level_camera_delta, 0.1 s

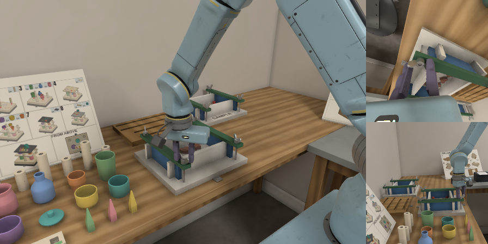R -13 351 601, 0 100 0, -96 0 29, 28. Camera 1251, 0 39 92, 100 1 0

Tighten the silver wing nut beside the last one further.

R500500501500500500490
